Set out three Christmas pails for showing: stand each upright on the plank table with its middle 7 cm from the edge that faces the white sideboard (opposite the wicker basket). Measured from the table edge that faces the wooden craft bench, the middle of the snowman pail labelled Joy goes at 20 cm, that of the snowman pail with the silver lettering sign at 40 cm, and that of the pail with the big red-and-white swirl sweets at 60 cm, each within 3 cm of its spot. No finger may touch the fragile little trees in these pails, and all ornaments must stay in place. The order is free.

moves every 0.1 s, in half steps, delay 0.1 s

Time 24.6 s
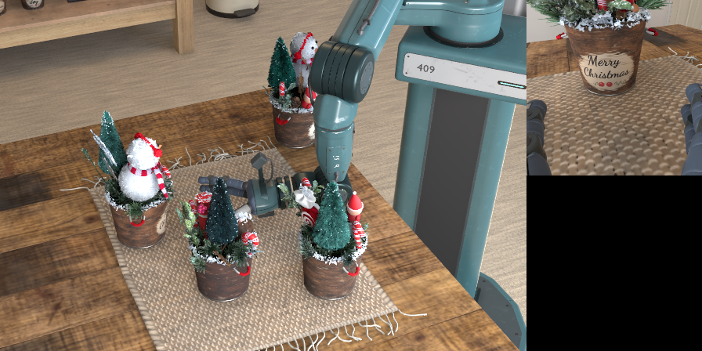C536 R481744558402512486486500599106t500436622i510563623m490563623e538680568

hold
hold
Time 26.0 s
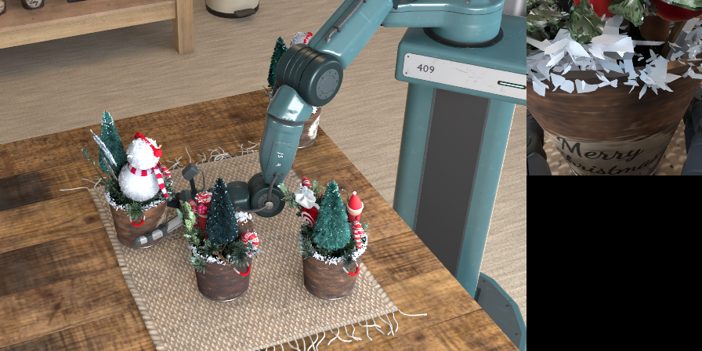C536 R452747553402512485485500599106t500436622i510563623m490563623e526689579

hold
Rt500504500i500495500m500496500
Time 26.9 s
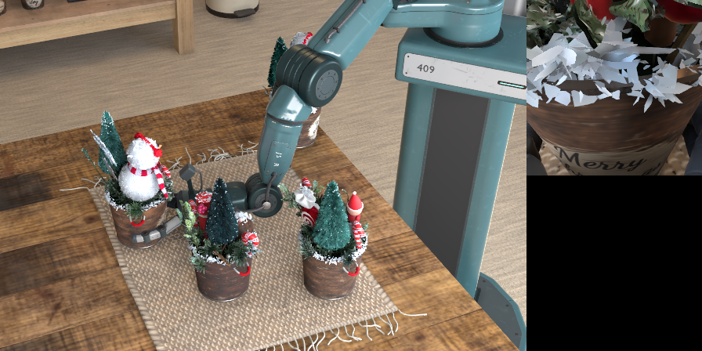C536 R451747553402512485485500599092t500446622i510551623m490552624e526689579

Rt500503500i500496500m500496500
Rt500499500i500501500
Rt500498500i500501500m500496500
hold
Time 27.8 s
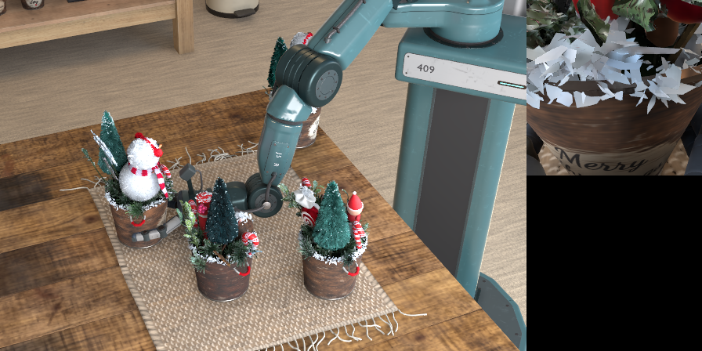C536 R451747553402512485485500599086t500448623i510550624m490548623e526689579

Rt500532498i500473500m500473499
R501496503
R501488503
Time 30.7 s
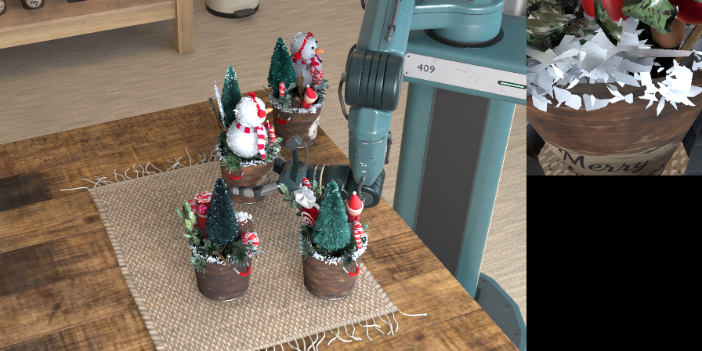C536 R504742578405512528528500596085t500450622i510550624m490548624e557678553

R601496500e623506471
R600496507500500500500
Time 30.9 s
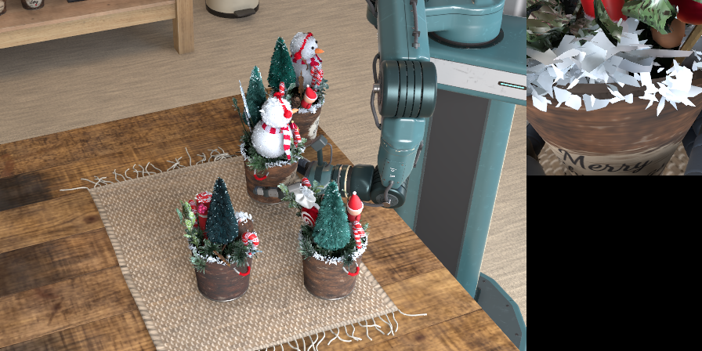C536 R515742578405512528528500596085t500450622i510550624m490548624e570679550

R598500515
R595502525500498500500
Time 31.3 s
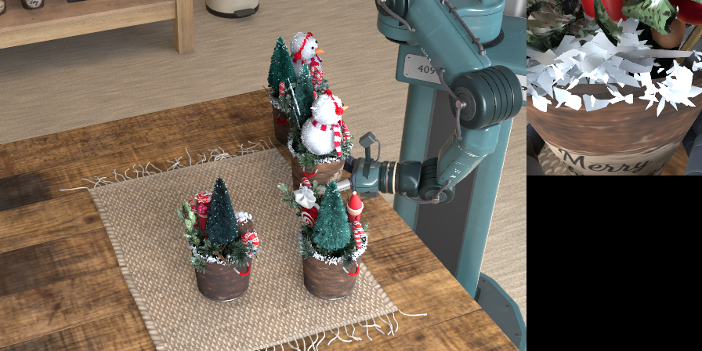C536 R534742582404512526526500596085t500450622i510550624m490548624e594681549

R550518539500490500500
R526518529501492498500
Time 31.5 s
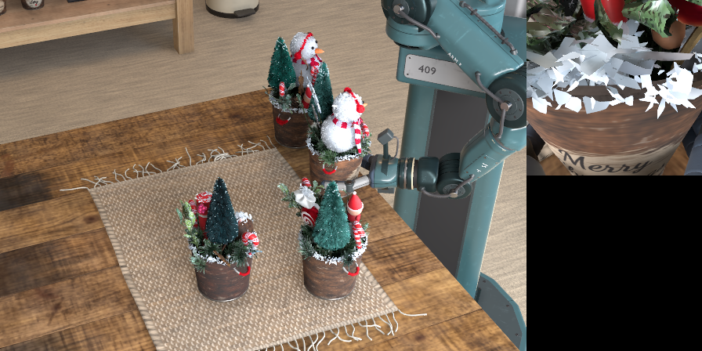C536 R542744587403511521521501598085t500450622i510550624m490548624e616685562

R511516514
R503514506
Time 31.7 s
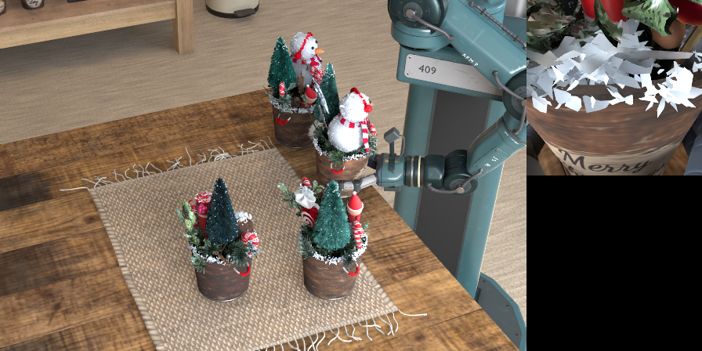C536 R543746589403512520520500598085t500450622i510550624m490548624e619687566

R499510502
R499506502
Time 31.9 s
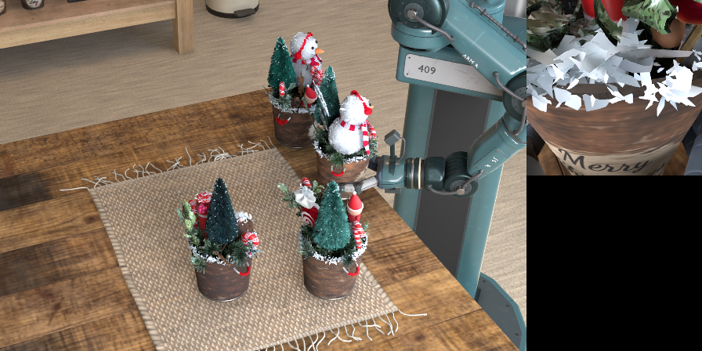C536 R543747589403512520520500598085t500450622i510550624m490548624e619688567

R499506502t500523500i500480501m500479500
Rt500508501i500493501m500493501
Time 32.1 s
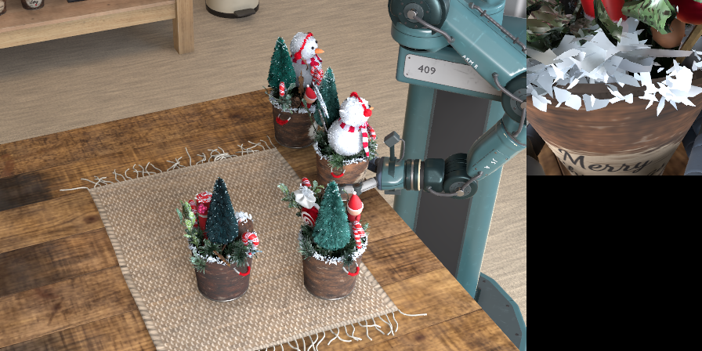C536 R544748589403512520520500598085t500450622i510550624m490548624e619689567

Rt500499500i500501500m500501500
Rt500498500i500502500m500502500
Rt500497500i500503500m500503500
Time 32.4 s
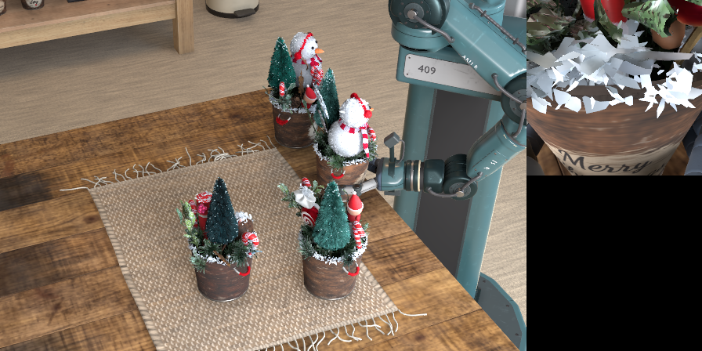C536 R543748589403512520520500598089t500448622i510552623m490550623e619689567

Rt500497500i500504500m500504500
Rt500491501i500510500m500512500
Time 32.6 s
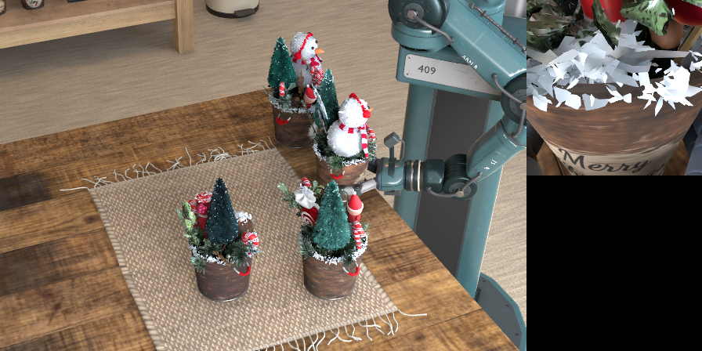C536 R543748589403512520520500598092t500446622i510553623m490551623e619689567

Ri500508500
Rt500493500
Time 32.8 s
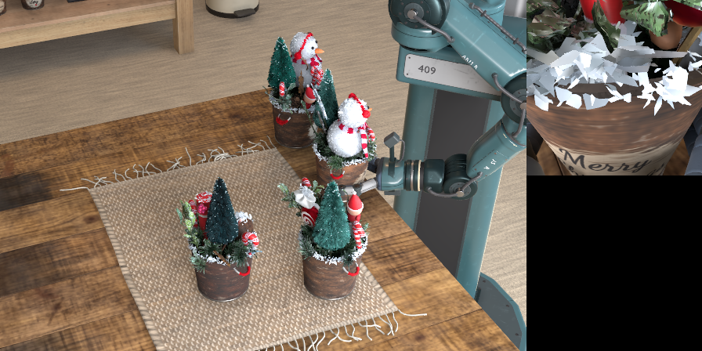C536 R543748589403512520520500598099t500443622i510557623m490555624e619689567

Ri500501500
hold
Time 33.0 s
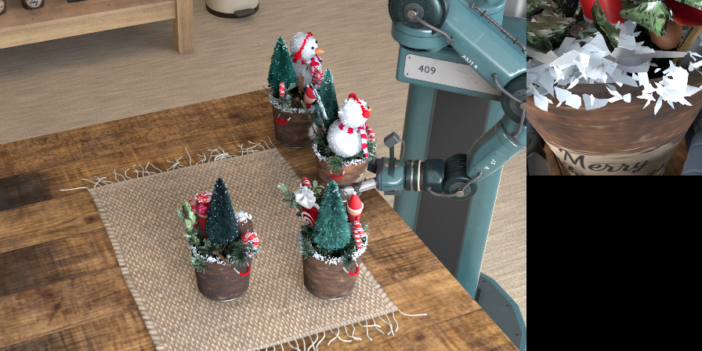C536 R543748589403512520520500598106t500438623i510562623m490563623e619689567

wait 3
R497500501
R496500503
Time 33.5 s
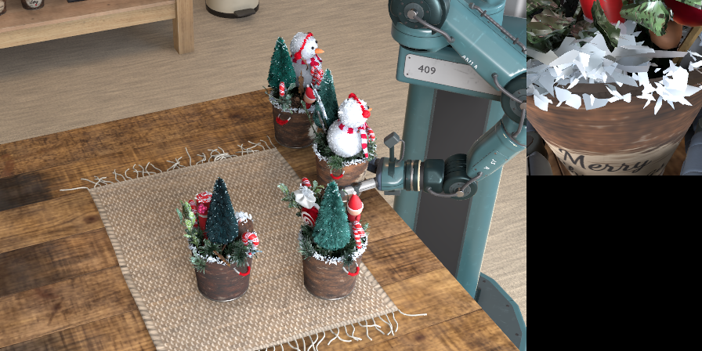C536 R543748589403512520520500598106t500436622i510562623m490563623e619689567

hold
R499500502
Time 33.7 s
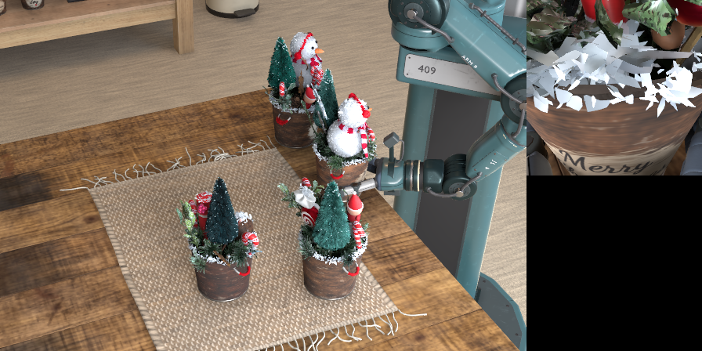C536 R543748589403512520520500598106t500436622i510562623m490563623e619689567

hold
hold
Re517508498
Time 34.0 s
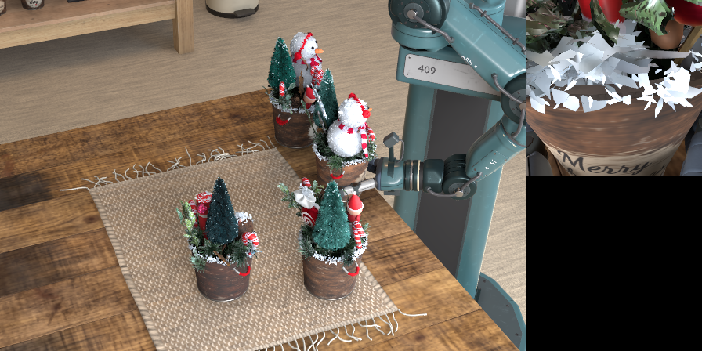C536 R543748589403512520520500598106t500436622i510562623m490563623e619689567

Re536518496
Re539520495
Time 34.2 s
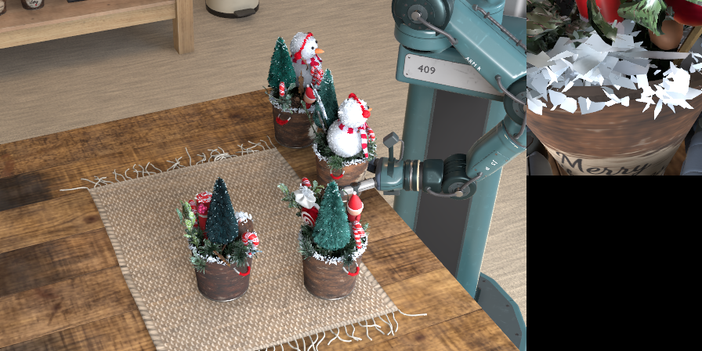C536 R543748589403512520520500598106t500436622i510562623m490563623e623691566

Re534520495
Re532520494
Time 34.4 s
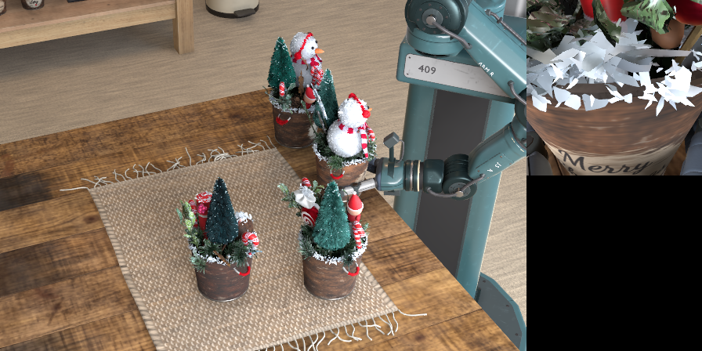C536 R543748589403512520520500598106t500436622i510562623m490563623e627693566

Re530520495
Re523518487
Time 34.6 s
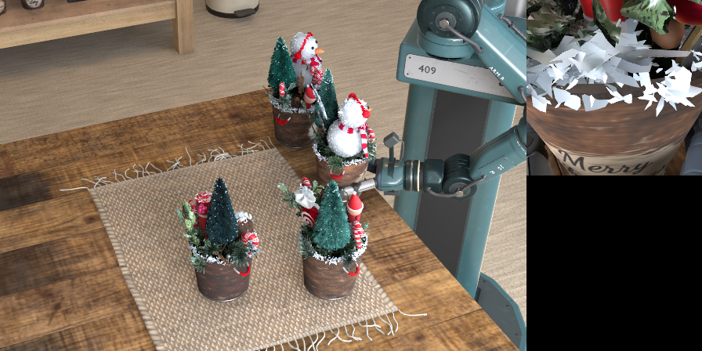C536 R543748589403512520520500598106t500436622i510562623m490563623e628694566

Re519518481
Re511512479
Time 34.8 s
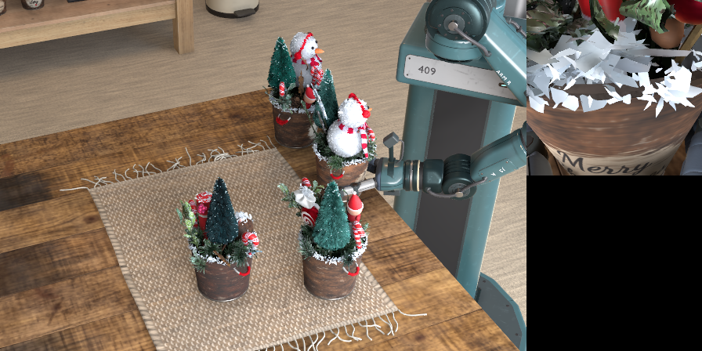C536 R543748589403512520520500598106t500436622i510562623m490563623e631696564

R502500501e505508478
R515500497e515502483
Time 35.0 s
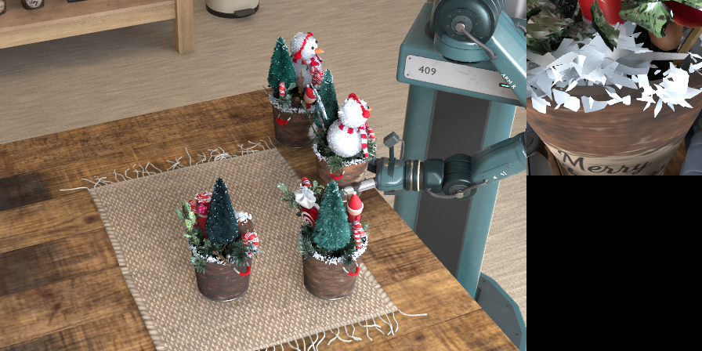C536 R543748589403512520520500598106t500436622i510562623m490563623e632698561

R535498493e533494492
R555494490e550486499
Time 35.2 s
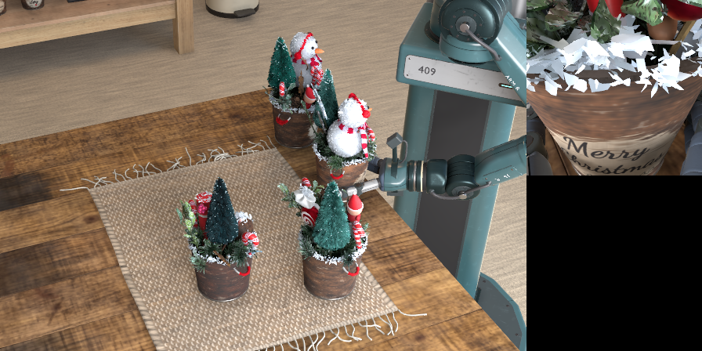C536 R547748588403512520520500598106t500436622i510562623m490563623e636698560

R569494484e552476495
R574496466
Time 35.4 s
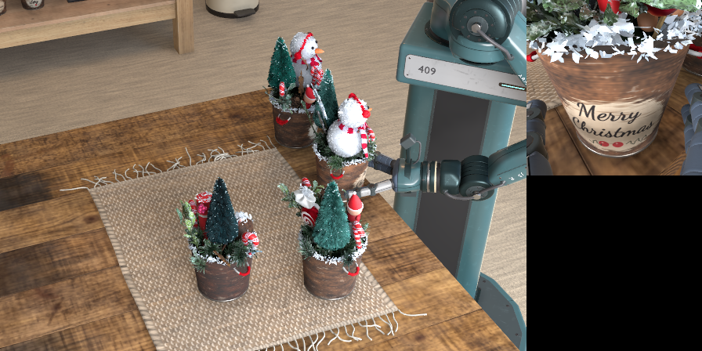C536 R555747586403512520520500598106t500436622i510562623m490563623e642695560

R570496444500502500500
R557498428500500500500
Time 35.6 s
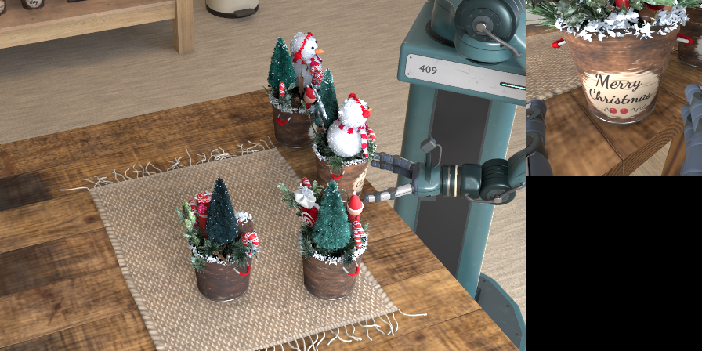C536 R563747580403512521521500598106t500436622i510562623m490563623e642689554

R545498417500494500500
R526496410499486502500
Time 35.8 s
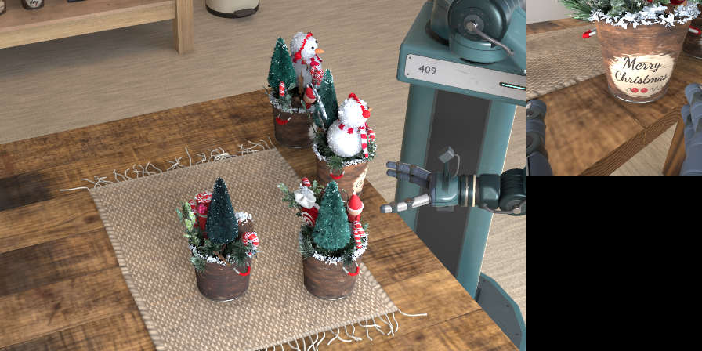C536 R568747573403513520520499598106t500436622i510562623m490563623e640687551

R508496405499482502500
R495496405500480500500
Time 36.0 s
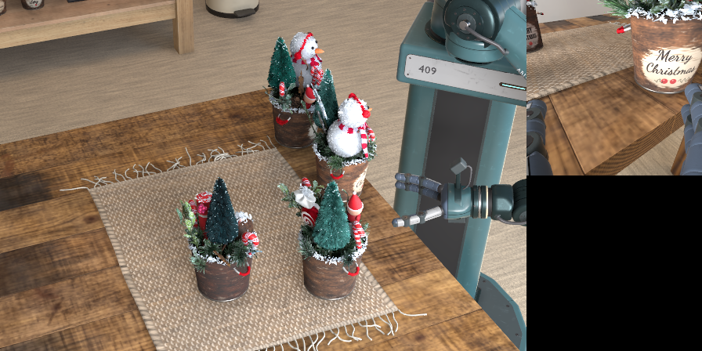C536 R570746560402512513513500599106t500436622i510562623m490563623e635683545

R486496405500476500500
R479498406499474502500
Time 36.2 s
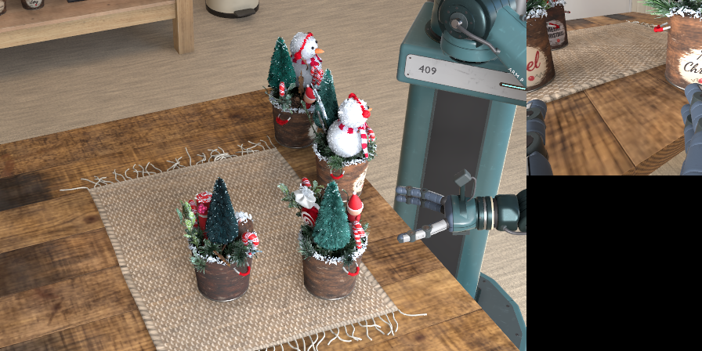C536 R569746549401512506505500600106t500436622i510562623m490563623e630682541

R475498408500476500500
R475496417500478500500
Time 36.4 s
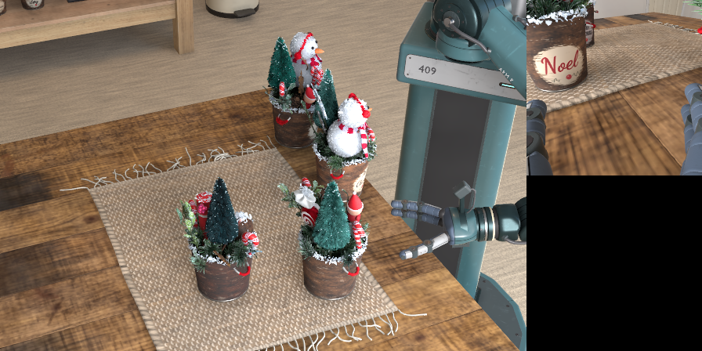C536 R566746539401512497497500600106t500436622i510562623m490563623e624681538

R479498431498480499500
R483498451498484499500
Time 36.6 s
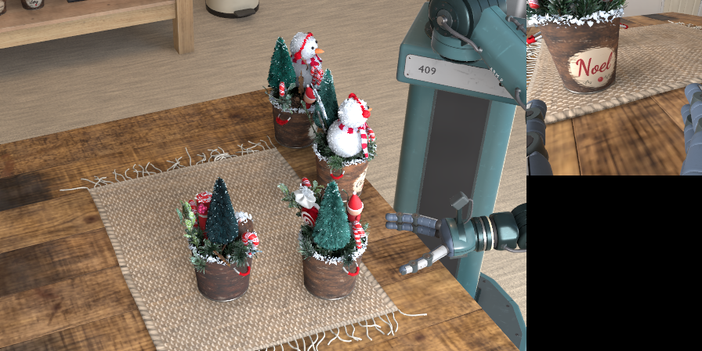C536 R564745530401512490490500600106t500436622i510562623m490563623e620681536

R488498467499488502500
R492498485
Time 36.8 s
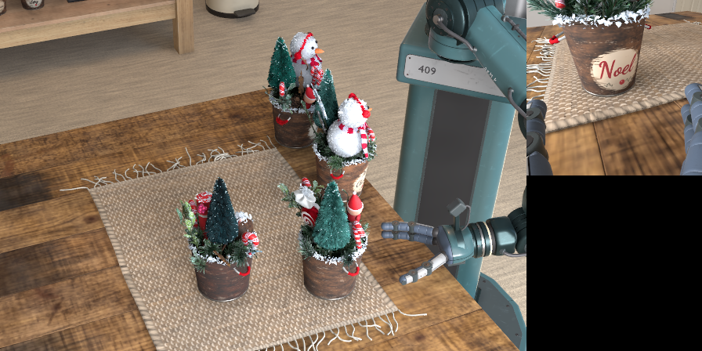C536 R563745526402512486486500599106t500436622i510562623m490563623e618681535

R496500498500498500500
hold
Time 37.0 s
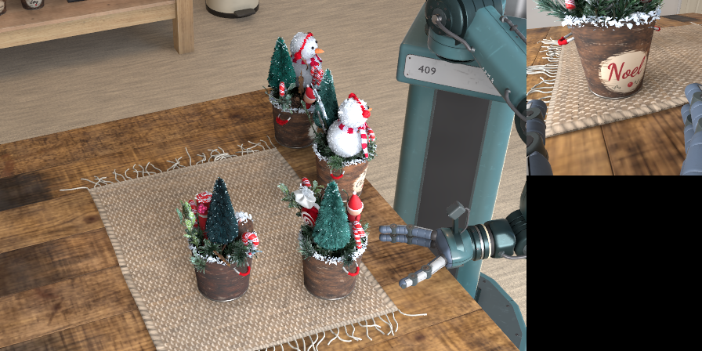C536 R563745526402512485485500599106t500436622i510562623m490563623e617681535

hold
R484500501
R465502498
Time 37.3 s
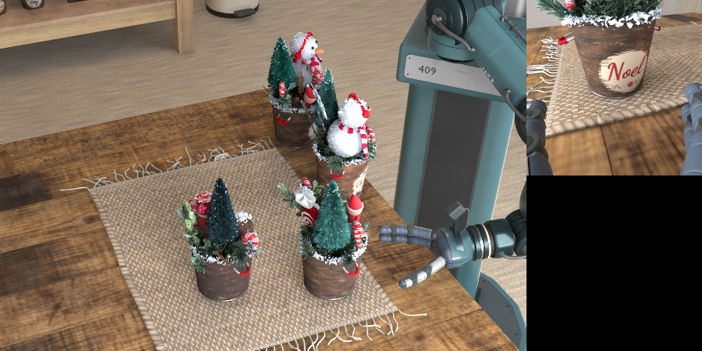C536 R562745526402512485485500599106t500436622i510562623m490563623e616681535

R444504496
R431506494
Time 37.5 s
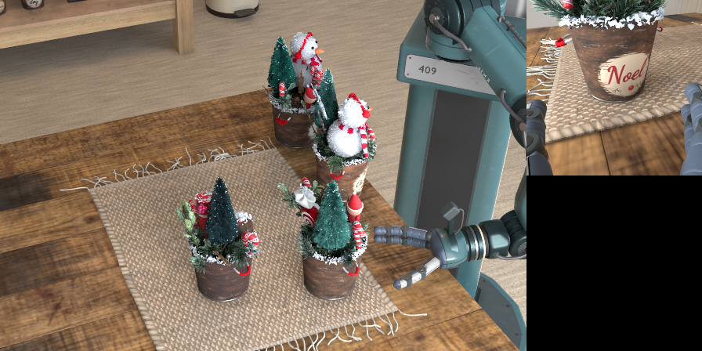C536 R558746525402512485485500599106t500436622i510562623m490563623e611682534

R429506495
R433504495
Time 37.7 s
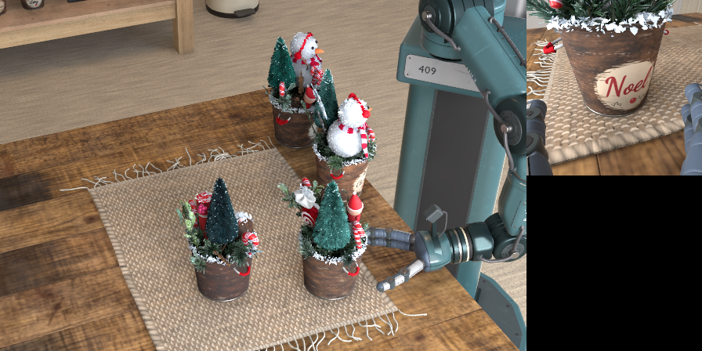C536 R550747524402512486485500599106t500436622i510562623m490563623e603682533

R442502495
R453500496
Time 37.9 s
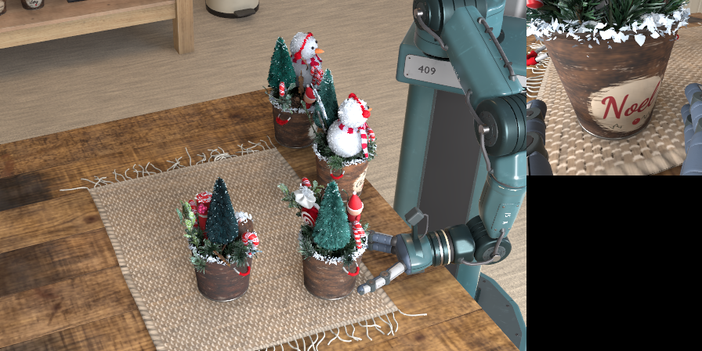C536 R542747523402512486486500599106t500436622i510562623m490563623e596683533

R463498497
R474498498
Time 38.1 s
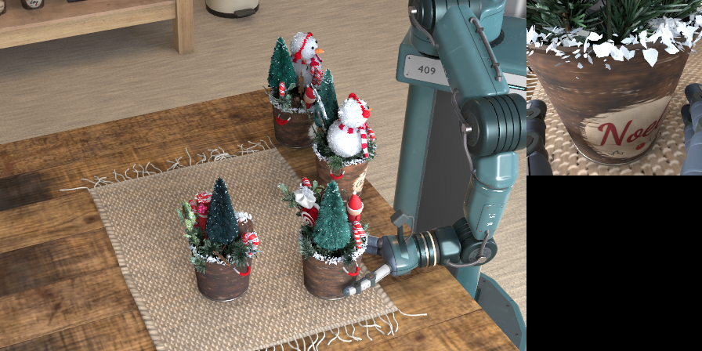C536 R538747522402512486485500599106t500436622i510562623m490563623e592683533

R486498502
R495498502
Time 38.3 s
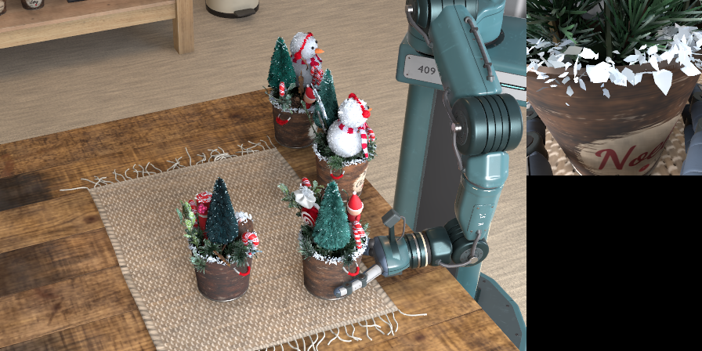C536 R535747522402512485485500599106t500436622i510562623m490563623e590683533

hold
Rt500504500i500496500m500496500
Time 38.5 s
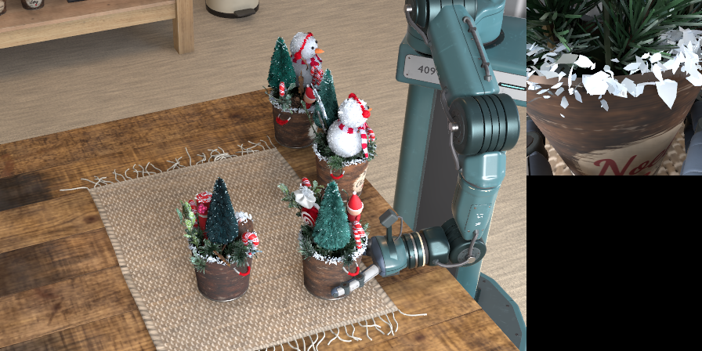C536 R535747522402512485485500599106t500436622i510562623m490563623e590683533

Rt500505500i500495500m500495500
hold
Rt500504499i500496499m500497499
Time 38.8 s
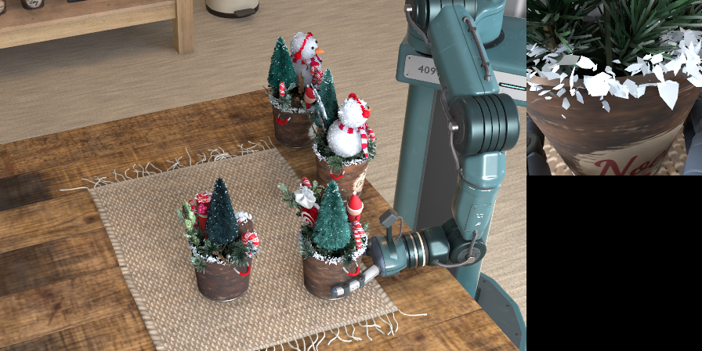C536 R535747522402512485485500599103t500441623i510558623m490558624e590683533

Rt500504500i500496500m500496500
Ri500495500m500496500
Rt500503500i500495500m500496500
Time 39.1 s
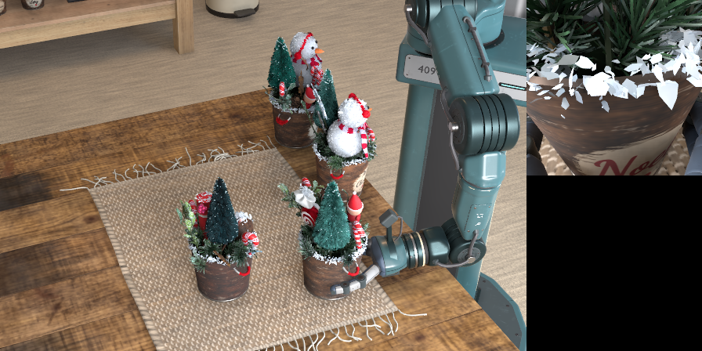C536 R535747522402512485485500599097t500444622i510555623m490555623e590683533

Rt500503500i500495500m500496500
Rt500503500i500495500m500496500
Rt500498500i500501500m500496500
Ri500501500m500496500
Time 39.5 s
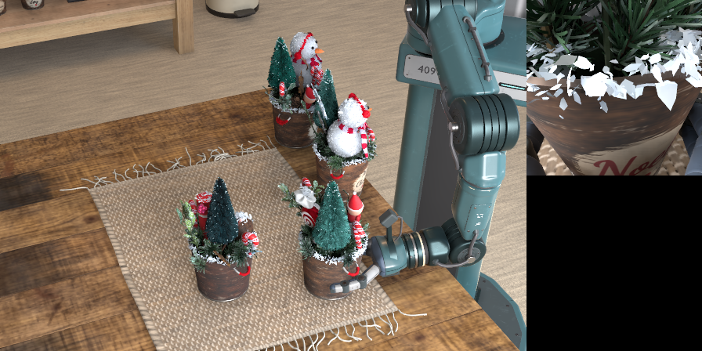C536 R535747522402512485485500599091t500446622i510551623m490550623e590683533

Rm500496500
Rt500502500i500499500m500501500
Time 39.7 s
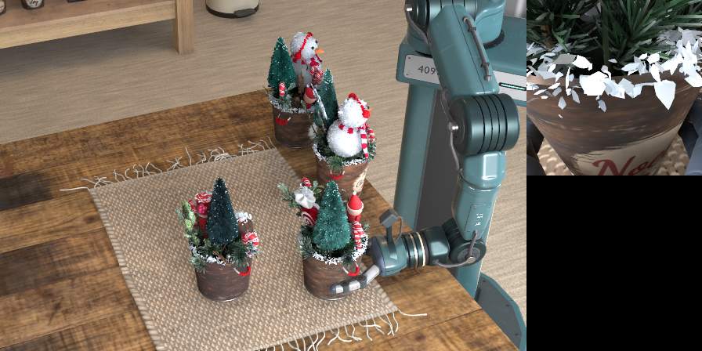C536 R535747522402512485485500599092t500444622i510552623m490549623e590683533

R499500502t500515502i500490502m500492501
Rt500527501i500481501m500482501
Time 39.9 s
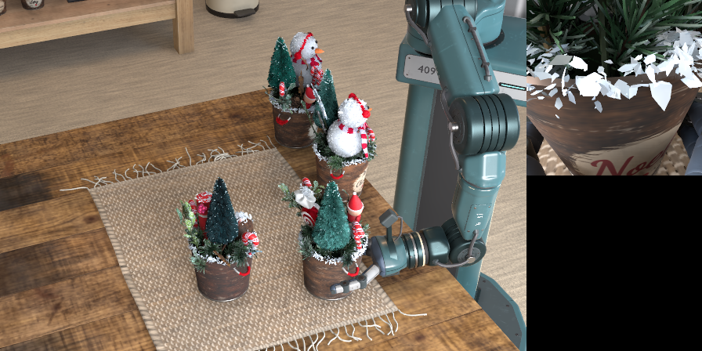C536 R535747522402512485485500599090t500446623i510551623m490549623e590683533

Rt500534499i500474500m500474500
Ri500474500
